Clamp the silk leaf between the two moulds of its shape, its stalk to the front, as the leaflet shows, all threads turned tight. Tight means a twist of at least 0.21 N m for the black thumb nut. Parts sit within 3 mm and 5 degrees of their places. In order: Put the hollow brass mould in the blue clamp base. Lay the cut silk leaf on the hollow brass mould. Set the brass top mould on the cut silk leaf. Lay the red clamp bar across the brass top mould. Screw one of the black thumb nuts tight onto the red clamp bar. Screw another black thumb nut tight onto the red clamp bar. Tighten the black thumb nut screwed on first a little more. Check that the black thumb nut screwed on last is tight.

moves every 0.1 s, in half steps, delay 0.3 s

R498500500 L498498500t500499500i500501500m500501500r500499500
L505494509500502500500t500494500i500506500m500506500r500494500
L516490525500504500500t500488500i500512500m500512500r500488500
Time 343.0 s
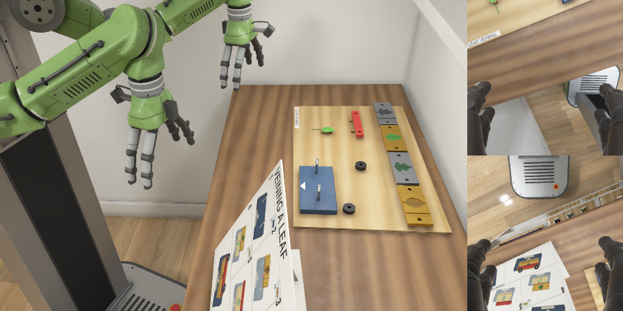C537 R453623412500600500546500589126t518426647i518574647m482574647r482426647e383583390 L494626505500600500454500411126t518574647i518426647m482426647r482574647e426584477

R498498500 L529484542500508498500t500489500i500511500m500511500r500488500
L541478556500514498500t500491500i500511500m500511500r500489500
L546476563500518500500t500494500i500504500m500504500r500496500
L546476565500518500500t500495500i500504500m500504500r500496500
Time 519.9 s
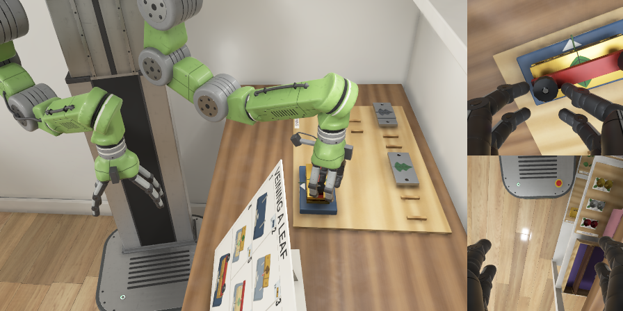C537 R423667428500600500599500512126t518426647i518574647m482574647r482426647e365626473 L541671436500600500546500589037t519527646i518473646m482474646r482526646e478628477

Lt500496500i500504500m500505500r500496500
Lt500496500m500505500r500496500
L499498501t500501500i500500501m500505500r500496500
Li500499500m500505500r500496500
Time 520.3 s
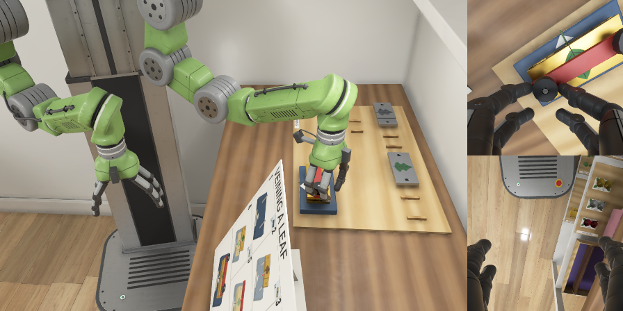C537 R423667428500600500599500512126t518426647i518574647m482574647r482426647e365626473 L540671435500600500565500576028t519522646i518478646m482479646r482521646e478629476

Lm500505500r500496500
Lm500505500r500496500
Lm500505500r500496500
Lm500505500r500496500
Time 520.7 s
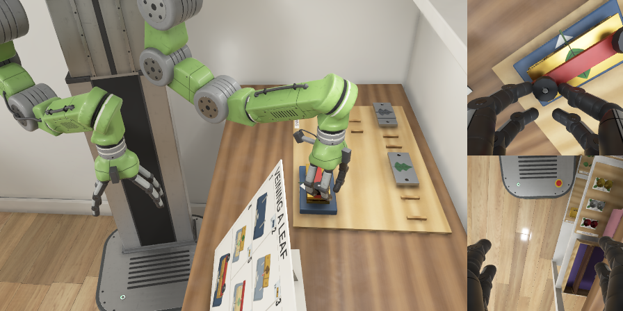C537 R423667428500600500599500512126t518426647i518574647m482574647r482426647e365626473 L540671435500600500565500576028t519522646i518478647m482485646r482517646e478629476

Lm500505500r500496500
Lm500505500r500496500
Lm500504500r500496500
Lm500503500r500496500
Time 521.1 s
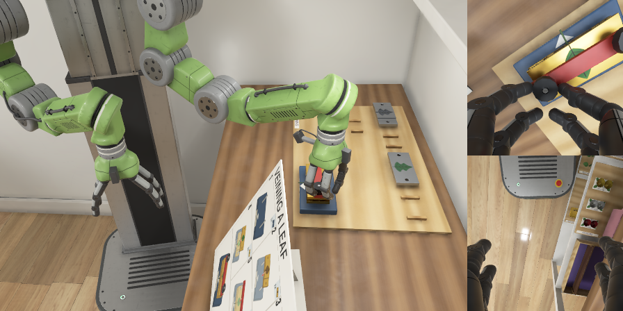C537 R423667428500600500599500512126t518426647i518574647m482574647r482426647e365626473 L540671435500600500565500576029t519522646i518477646m482491647r482512646e478629476

Lr500496500
Lm500502499r500499500
Lt500487496i500519494m500519490r500482491
Lt500498500i500502500m500502499r500497499
Lt500496499i500506499m500508497r500492497
Lt500484493i500524490m500525485r500475486
Lt500471486i500540477m500539470r500460471
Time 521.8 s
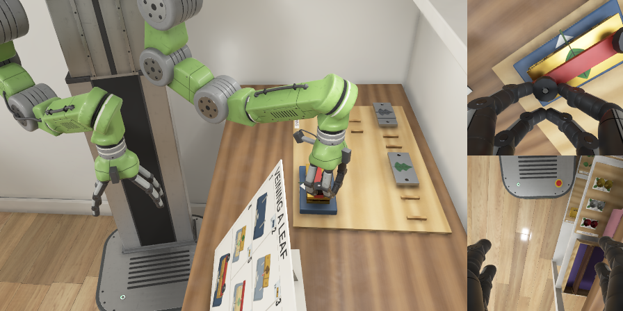C537 R423667428500600500599500512126t518426647i518574647m482574647r482426647e365626473 L540671435500600500565500576024t519520646i518480646m482496646r482507646e478629476

Lt500468483i500544472m500543464r500457465
Lt500468483i500544472r500457465
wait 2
L497496500500514500500
L496496499500526500500
L494496497500530500500
L493496499500528500500
L494496500500518500500
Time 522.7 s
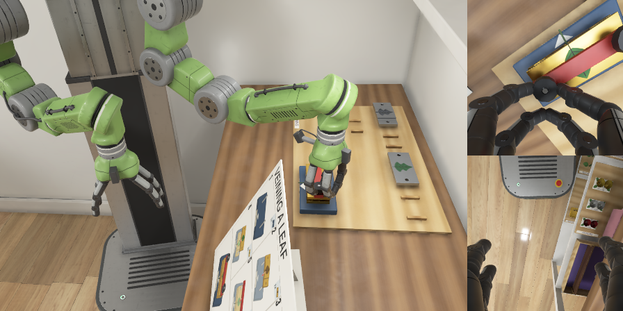C537 R423667428500600500599500512126t518426647i518574647m482574647r482426647e365626473 L540672435500600500568500573022t519518645i518481646m482497646r482506646e478629476

L496496501500508500500
hold
hold
Lt499483493i500525489m500525485r500475486
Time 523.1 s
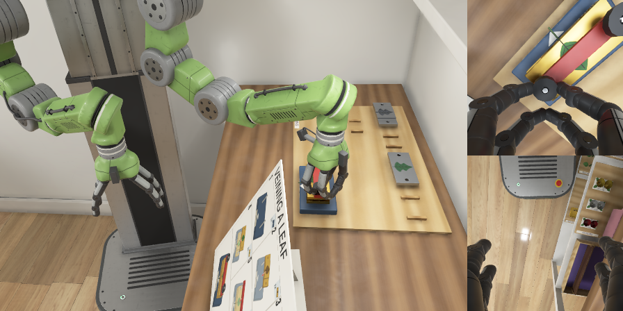C537 R423667428500600500599500512126t518426647i518574647m482574647r482426647e365626474 L540672435500600500580500561022t520519645i518481646m482497646r482506646e478630476

Lt501500500i500501500m500501500r500499500
Lt500501500i500499500m500499500r500501500
Lt500501500i500499500m500499500r500501500
L499498501t499501499i500499499m500499499r500501499
Lt499502499i500498499m500498499r500502499
Lt499509500i500491500m500488500r500512500
Lt499510501i500491501m500482500r500517500
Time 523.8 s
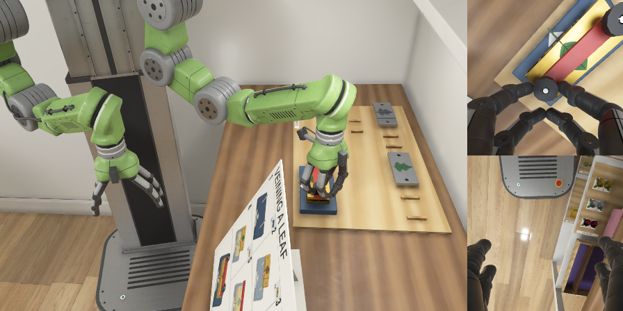C537 R423667428500600500599500512126t518426647i518574647m482574647r482426647e365626474 L539671435500600500580500560027t521521646i518478646m482494647r482508647e478630476

Lt499506501i500494501m500483500
Lt499500500i500500501m500489500
Lt499497500i500503500
Lt499496500i500504500
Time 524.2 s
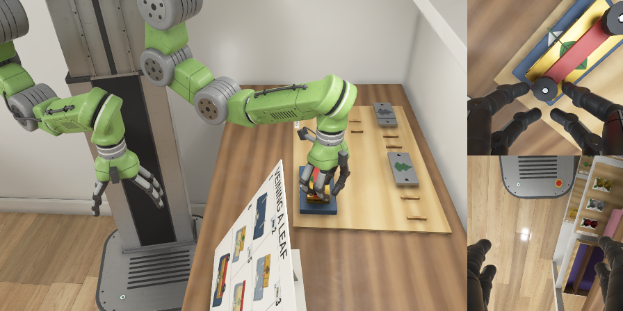C537 R423667428500600500599500512126t518426647i518574647m482574647r482426647e365626473 L539671435500600500580500559041t520529646i518471646m482485646r482518646e478630476

hold
hold
hold
L499478501t500506500i500494500m500493500r500507500
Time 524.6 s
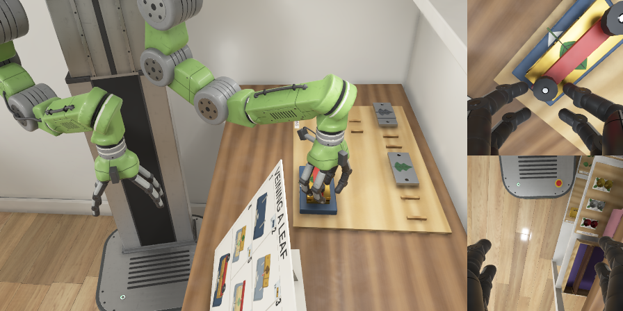C537 R423667428500600500599500512126t518426647i518574647m482574647r482426647e365626474 L539671435500600500581500559039t518527646i518473647m482474646r482526646e478630476

L500458506
L509442523
L523436542
L539442566
L549456581
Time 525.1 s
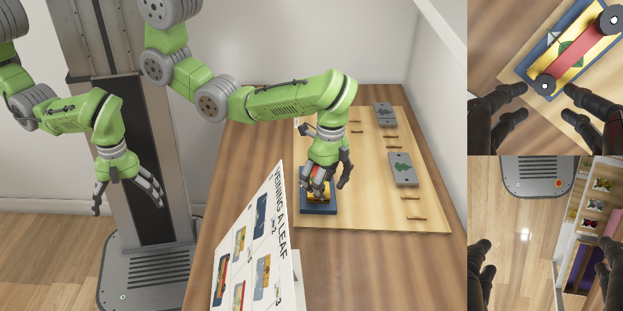C537 R423667428500600500599500512126t518426647i518574647m482574647r482426647e365626473 L540667435500600500580500559045t518531646i518470647m482470646r482531646e479627476

L550466583
L545470574
L532478556
L519484538
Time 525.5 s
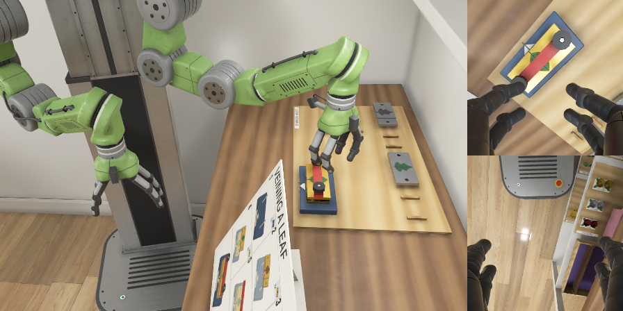C537 R423667428500600500599500512126t518426647i518574647m482574647r482426647e365626474 L548656448500600500581500559049t518532646i518468647m482467646r482533646e483619479

L509492520
hold
hold
L497498500
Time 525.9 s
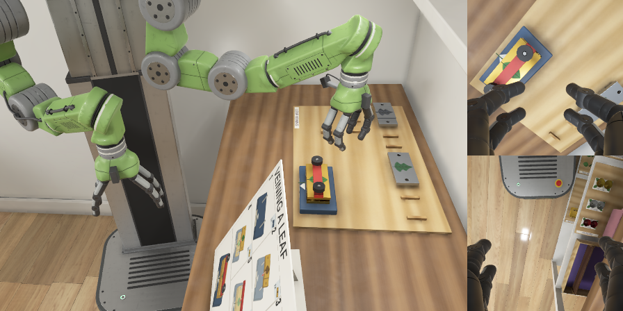C537 R423667428500600500599500512126t518426647i518574647m482574647r482426647e365626474 L556651460499600500581501559049t518533646i518468647m482467646r482533646e487615481

hold
hold
hold
hold
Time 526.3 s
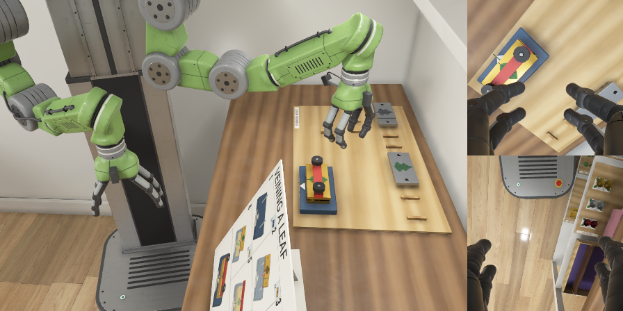C537 R423667428500600500599500512126t518426647i518574647m482574647r482426647e365626474 L556651460500600500581500559049t518533646i518468647m482467646r482533646e488615481

hold
hold
hold
hold
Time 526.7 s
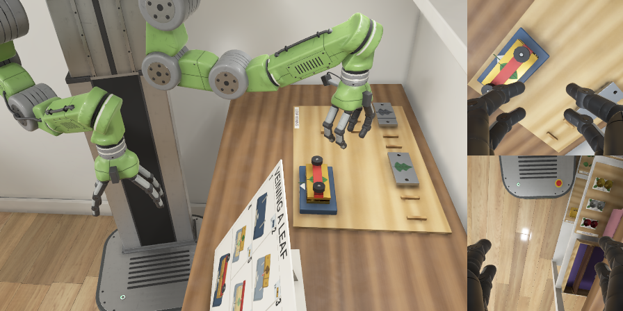C537 R423667428500600500599500512126t518426647i518574647m482574647r482426647e365626474 L556651460500600500581500559049t518533646i518468647m482467646r482533646e488615481

hold
hold
hold
hold
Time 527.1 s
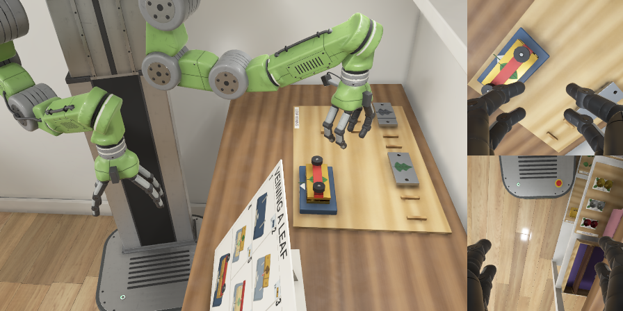C537 R423667428500600500599500512126t518426647i518574647m482574647r482426647e365626474 L556651460500600500580500559049t518533646i518468647m482467646r482533646e488615481

done
